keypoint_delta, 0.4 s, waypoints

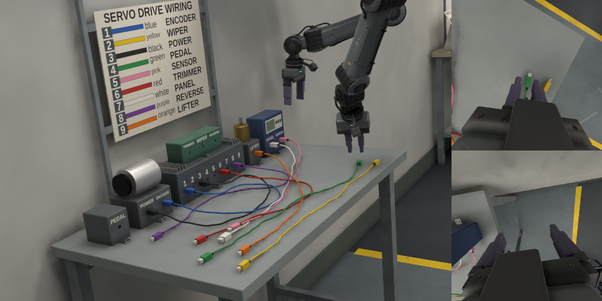R 213 454 2281, -8 100 4, 54 1 84, 94. L 345 531 1801, 12 91 41, 96 0 -29, 25. Base. Camera 1411, -3 27 96, 99 11 0

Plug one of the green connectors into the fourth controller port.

R500501500501499499498499501 L508510498500500500500500500 B500500500
